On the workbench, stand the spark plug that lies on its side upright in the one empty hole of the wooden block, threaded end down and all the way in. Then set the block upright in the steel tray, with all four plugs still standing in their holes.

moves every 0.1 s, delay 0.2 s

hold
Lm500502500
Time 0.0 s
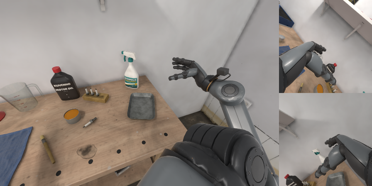C541 R539556361408517535532482593096t517487622i529606624m506607625r482607621e583601249 L385545291534511593594501466096t517513622i529394624m506393625r482393621e404588164

Lm500519499r501511502
Lm500544486r504542495
Li500501500m500555464r505563468
Lm500541457r504551450
Lr501524457
hold
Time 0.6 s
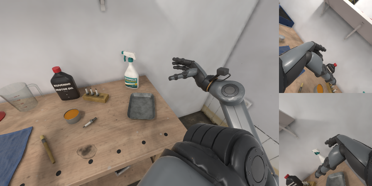C541 R539556361408517535532482593096t517487622i529606624m506607625r482607621e583601249 L385545291534511593594501466072t517513622i529395624m506454586r487459583e404588164

Lm500502493r500501493
Li500501501m500500495r500499494
L504505504498500501500t500494502i499511502
L509513511494501501500t500489502i498516502
L515522518490502502500t500488501i499513500
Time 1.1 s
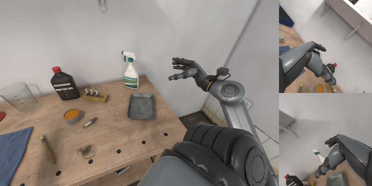C541 R539556361408518535532482593096t517487622i529606624m506607625r482607621e583601249 L386547292534513593594501465065t517510623i528402625m506456575r487460567e404588164

L520530524486502503500t500489500i499509499
L523534528485502504500t500490500i499510500
L524535529484502504500t500488500i499512500
L524535528484503504500t500488500i499512500e490499532
L524535528484503504500t500490500i499512500
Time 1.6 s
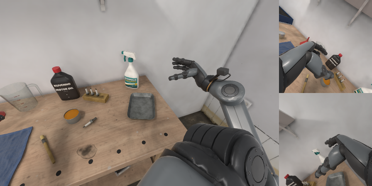C541 R539556361408518535532482593096t517487622i529606624m506607625r482607621e583601249 L398565305536538585592497462037t517491624i526421625m506456575r487460566e399586174

L525535529484503503500t500491500i500505500
L525535529483502503500t500492500i500504500
L524535529483502504500t500496500
L524535529484503504500t500494499i499511498m500500499r500500499e500499543
L525536529484503504500t500499500i500501500m500501500r500500501e504500544
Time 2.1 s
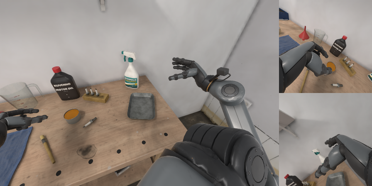C541 R539556361408518535532482593096t517487622i529606624m506607625r482607621e583601249 L411585320536564567591491459020t517480624i526430625m506456575r487460566e395585194

L525536529484502504500t500494499i500504499m500501500r500501500e507498545
L523536527486502503500t500499500i501495501m500500501r500500501e509498542
L522537525488502503500e512500537
L517535520492501502500i500497501e512503527
L511529513i500499500e510506514
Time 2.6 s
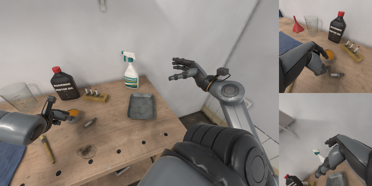C541 R539556361408518535532482593096t517487622i529606624m506607625r482607621e583600248 L422604333535580548590486458016t517476623i525432625m506456575r487460567e399584217

L506519506499500500500e506506505
L502508502
L500501500
hold
hold
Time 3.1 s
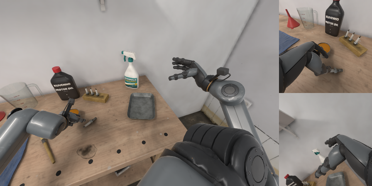C541 R539556361408518535532482593096t517487622i529606624m506607625r482607621e583601249 L425612336534582545590485458017t517476623i526431625m506456575r487460567e402586221

hold
Lt500497500i500503500
L501502499m500500499r500500499
L503503499t500491499i499509498m500500497r500500497
L504504498500499500500t500499500i500502500m500500499r500500499
L504504498t500494499i499506499m500500499r500500499
L503504498t500503501i501497501m500500502r500500502
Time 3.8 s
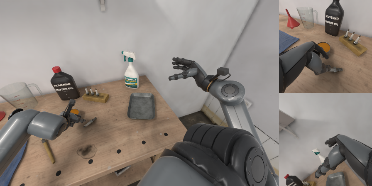C541 R539556361408517535532482593096t517487622i529606624m506607625r482607621e583601249 L427614336534582546590486459008t517471623i525437624m506456574r487460565e402587221

L503504498m500500501
L503504498r500500501
L504504498500499500500i500498500
L504503498
L504503499
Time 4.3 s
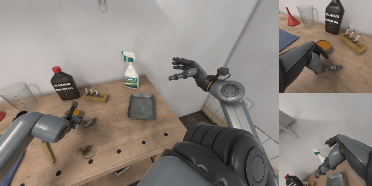C541 R539556361408518535532482593096t517487622i529606624m506607625r482607621e583601249 L428616335534582546590485460012t517473624i525434625m506456575r487460567e403588220

L503504499
L503504499
L503504499500499500500
L502505499
L502506500
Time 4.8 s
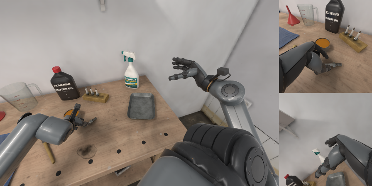C541 R539556361408518535532482593096t517487622i529606624m506607625r482607621e583601249 L430618334533582546591485460012t517473624i525434625m506456575r487460567e403589220

L501506501
L501505501
L501505501
L501505501
L501505501
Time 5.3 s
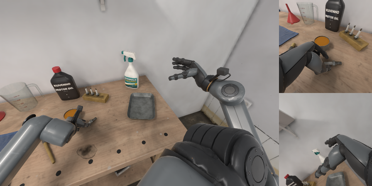C541 R539556361408518535532482593096t517487622i529606624m506607625r482607621e583601249 L431621335533582546591485461012t517473624i525434625m506456575r487460567e404590220

L500505500
L500505500e498497500
L500505500e496494501
L500505500e496494501
L500505500
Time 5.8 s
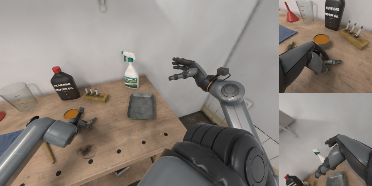C541 R539556361408518535532482593096t517487622i529606624m506607625r482607621e583600249 L431624335533582546591485461012t517473624i525434625m506456575r487460567e404589220

L500500500
hold
hold
hold
Li500499501
hold
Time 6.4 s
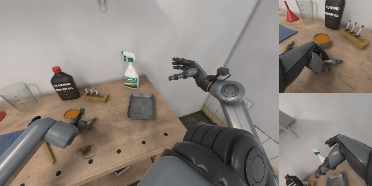C541 R539556361408517535532482593096t517487622i529606624m506607625r482607621e583601249 L431624335533582547591486461012t517473624i525434625m506456575r487460567e403588220

Lt500498500
Lt500494500i500505500
L500501500i500506500
Lt500494500i500507500
Lt500495500i500507500
Lt500495500i500507500
L500500500t499494499i499507499
Lt500494498i500506497
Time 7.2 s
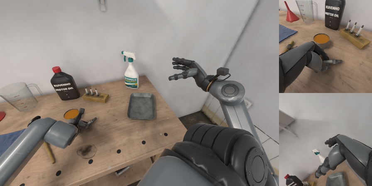C541 R539556361408517535532482593096t517487622i529606624m506607625r482607621e583601249 L431624335533582547591485461001t517466624i524442626m506456575r487460567e403588220

Lt501488496i499512495m500500497r500500497
Lt502483494i499516493
L500493500t502482493i499516493m500500497r500500497
L500480500500500501500i499516493m500500497r500500497
L499474504501503504500t505485495i499513494m500500497r500500497
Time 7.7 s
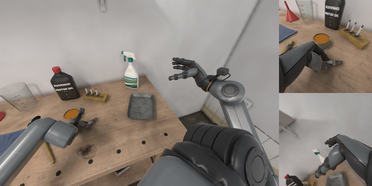C541 R539556361408517535532482593096t517487622i529606624m506607625r482607621e583601249 L431624335533582546591485461000t516465624i524445625m506456572r487460564e403588221

L498477510502508509500t506491498i499508497m500500497r500500497
L498483514502511512500t506493499i499507498m500500497r500500497
L497487516502512513500m500500497e498489509
L497490516503512514500m500500497r500499498
L497491515503512514500t503491497m500500497r500499498
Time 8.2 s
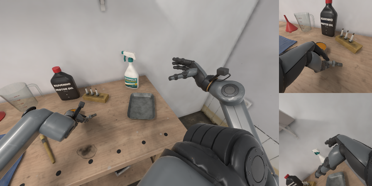C541 R539556361408517535532482593096t517487622i529606624m506607625r482607621e583601249 L430613340526586544585501448000t516465624i524444625m506456567r487459559e400581225

L498491515503512514500
L499491515503512513500
L501491515503512513500
L501491514502512514500
L502490515502512514500
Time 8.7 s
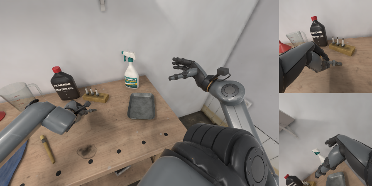C541 R539556361408518535532482593096t517487622i529606624m506607625r482607621e583601249 L428608348515589544570522432000t516465624i524444625m506456564r487459557e400574229

L502491515503512513500
L502491514503512513500i499509496m500499500r500499499
L502492513503512514500i499508497
L503491514503512514500
L505492513502512513500t504491497
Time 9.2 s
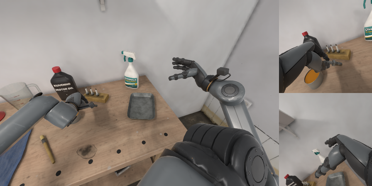C541 R539556361408518535532482593096t517487622i529606624m506607625r482607621e583601249 L429603357501589546542542419000t516465624i524444625m506455564r486458557e400567234

L506492513502512513500t504491498
L506493513503512513500
L506492512503512513500
L506492512503512513500
L506493512503512514500e504489508
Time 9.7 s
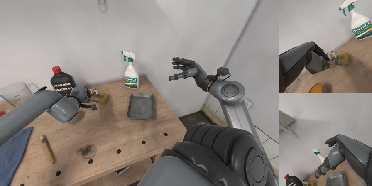C541 R539556361408518535532482593096t517487622i529606624m506607625r482607621e583601249 L431599364490585551511552415000t517465624i524444625m506455564r486458556e401560238

L506494511502512514500i499509496e504487508
L507495510502512513500
L508494510503512513500t503490497
L509495510503512513500t503491497i499508497
L509495510502513514500
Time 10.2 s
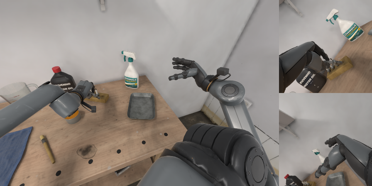C541 R539556361408518535532482593096t517487622i529606624m506607625r482607621e583600249 L434596370482580557482554418000t517465624i524444625m506455564r486458556e403553243

L508496509502512514500
L508496509503512513500t503490497i499509497
L509498508502512513500
L508498507502512513500t502491497i499508497
L509498507502512513500
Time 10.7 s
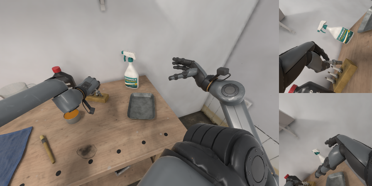C541 R539556361408518535532482593096t517487622i529606624m506607625r482607621e583600249 L438593376476571566450549429000t517465624i524444625m506455564r486458556e409541249

L508498507502512514500
L507501510502512513500t503491498
L504506515502511512500
L501512517502507508500
L498518515501503503500
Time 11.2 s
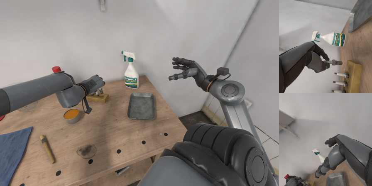C541 R539556361408517535532482593096t517487622i529606624m506607625r482607621e583600249 L442593381475563574425536444000t517465624i524444625m506455564r486458556e420533257

L496516510t503490497i499509497
L498507504t503491497i499508497
hold
hold
hold
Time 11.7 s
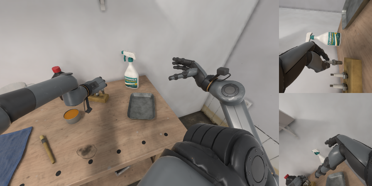C541 R539556361408518535532482593096t517487622i529606624m506607625r482607621e583600248 L441599387476561576421533449000t517465624i524444625m506455564r486458556e426538260

L499501500
L497503499
L497504498
L497503498
L497503498
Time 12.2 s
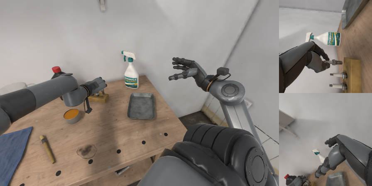C541 R539556361408518535532482593096t517487622i529606624m506607625r482607621e583600249 L441600386476561576421533448000t517465624i524444625m506455564r486458556e425539260

L497504499
L498504499
L499504499
L499505499
L499505500
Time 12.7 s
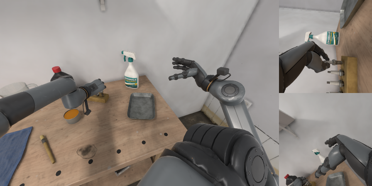C541 R539556361408518535532482593096t517487622i529606624m506607625r482607621e583600249 L439602386476561576421533448000t517465624i524444625m506455564r486458556e424541260

L500505500500500501500
L500505500
L500505500499500501500
L500505501
L501504501498500501500
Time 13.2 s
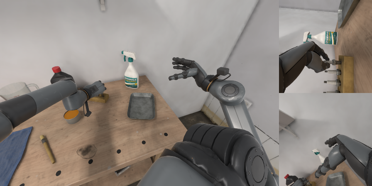C541 R539556361408518535532482593096t517487622i529606624m506607625r482607621e583600249 L439605386475561575420532448000t517465624i524444625m506455564r486458556e425543260

L501505500
L501504500
L500505500
L499505500
L500505500
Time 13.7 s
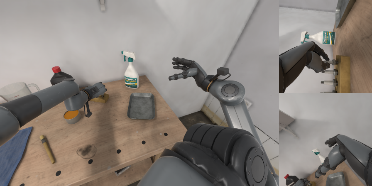C541 R539556361408518535532482593096t517487622i529606624m506607625r482607621e583600249 L439608386475562574420530448000t517465624i524444625m506455564r486458556e428544262

L500505500
L500506500499500500500
L500499500500500500500t503489497i499511496
L500497500500500500500
Lm500500499
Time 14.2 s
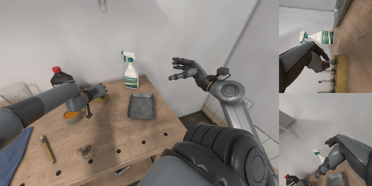C541 R539556362408517535532482593096t517487622i529606624m506607625r482607621e583601249 L439609386474562574420530448000t517464623i524443625m506455564r486458556e428545262

hold
hold
hold
Lt502494498i499507498
Lt500499500i500501500
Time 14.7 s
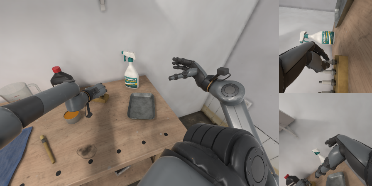C541 R539556361408517535532482593096t517487622i529606624m506607625r482607621e583600249 L439609386474562574420530448000t517464623i524444625m506455563r486458556e428544262

Lt500501500i500499500
Lt500501500i500499500
Lt500502500i500498500
Lt500502500i500498500
Lt500507500i500493500m500501503r500501503
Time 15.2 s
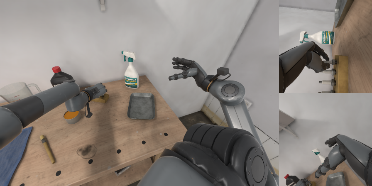C541 R539556361408518535532482593096t517487622i529606624m506607625r482607621e583600249 L439609386474562574420530448002t517466624i525441626m506455563r486458556e428544262

Lt500506500m500500506r500502506
Lt500504500m500500506r500502507
Lm500500506r500501506
Lm500500505r500500504
Li500500499m500501505r500500503
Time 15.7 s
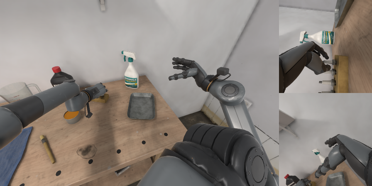C541 R539556361408518535532482593096t517487622i529606624m506607625r482607621e583600249 L439609386474562574420530448011t517472624i525435626m506456569r487460563e428544262

Lm500500503
hold
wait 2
L500499500
hold
hold
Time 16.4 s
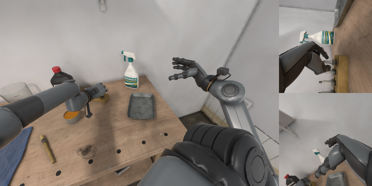C541 R539556361408518535532482593096t517487622i529606624m506607625r482607621e583600249 L439609386474562574420530448011t516473624i525435625m506456575r487460566e428544262

hold
R489503503499500497500t500504501i500496501m500496500r500496500 L500492499
R476507506497500494500m500495500r500495500 L500483499
R464511508496500491500i500496501m500495500r500495500 L500474500
R457514510495500489500t500506501i499494500m500495500r500495500 L499471498
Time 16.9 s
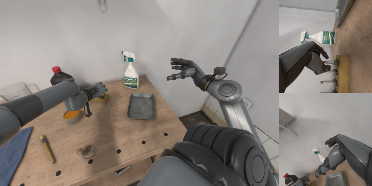C541 R532558363409524534530483594095t517491623i529602625m506603625r482602621e586598250 L439604386474562574420530448011t516473624i525435625m506456575r487460566e427541261

R453515512494500487500m500495500r500495500e528478541 L493471486
R451515512494499487500t500507501i500498500m500499500e519486553 L484475471
R451514512495500487500t500516501i500494501m500496500e509492561 L477484460
R451513512495500487500t500500499i500500501m500498500e501493566 L474492454
R452513512494501487500t500496499i500501500 L473496451
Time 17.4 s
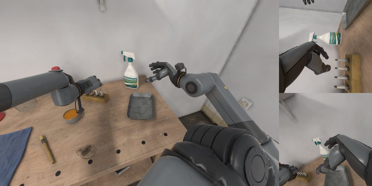C541 R510567369416545530526486596080t517501624i528596625m506598625r483597621e597589273 L434592375474562574420530447011t516473624i525435625m506456575r487460566e414528251

R452514513494501487500 L474496451
R453515513495500487500 L474497452
R453515513495500487500 L474496452
R452514512494500487500e469470566 L474497451
R452514512494500487500e463469560 L475498453
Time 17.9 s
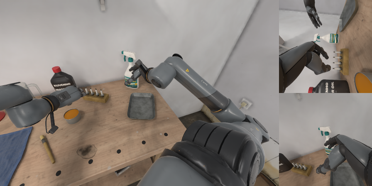C541 R484576376429566524523490597083t517497623i528597625m506597625r483597621e590580311 L420589349474562574420530447011t516473624i525435625m506456575r487460566e395524227

R453515513494500487500e456471553 L479498462
R454515515495501487500e450481545 L484498472
R454515515495501488500e443495537 L491500484
R452516514494500488500e439506529
R451517513493499488500e435509522
